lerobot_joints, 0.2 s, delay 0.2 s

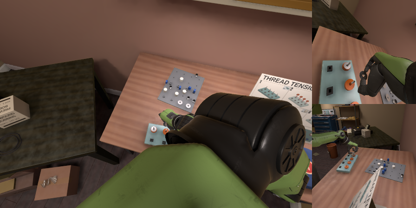R joints -42 24 129 -51 24, 259 -247 91, 0 -6 -100, 100 -6 0, 12, tips 17 27 107, 18 65 108, 6 45 64, -10 42 57. Torso joints 849. Base. Head -40 62. Camera 99 -42 785, 36 -30 -88, -64 -77 0
{"j1.pos": -42.4, "j2.pos": 23.9, "j3.pos": 128.9, "j4.pos": -50.5, "j5.pos": 24.3, "grip.pos": 13, "thumb_x.pos": 17.2, "thumb_y.pos": 27.4, "thumb_z.pos": 106.7, "index_x.pos": 17.9, "index_y.pos": 65.0, "index_z.pos": 108.0, "middle_x.pos": 6.3, "middle_y.pos": 44.6, "middle_z.pos": 64.3, "ring_x.pos": -9.9, "ring_y.pos": 41.9, "ring_z.pos": 57.2, "t1.pos": 849.1, "forward.pos": 0.0, "left.pos": 0.0, "turn_left.pos": 0.0, "pan.pos": -40.0, "tilt.pos": 62.0}

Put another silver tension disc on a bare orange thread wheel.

{"j1.pos": -45.1, "j2.pos": 20.9, "j3.pos": 129.1, "j4.pos": -47.5, "j5.pos": 19.9, "grip.pos": 9, "thumb_x.pos": 17.1, "thumb_y.pos": 29.3, "thumb_z.pos": 105.6, "index_x.pos": 18.4, "index_y.pos": 61.1, "index_z.pos": 106.6, "middle_x.pos": 6.3, "middle_y.pos": 44.7, "middle_z.pos": 64.4, "ring_x.pos": -9.8, "ring_y.pos": 41.1, "ring_z.pos": 58.0, "t1.pos": 849.1, "forward.pos": 0.0, "left.pos": 0.0, "turn_left.pos": 0.0, "pan.pos": -39.9, "tilt.pos": 62.0}
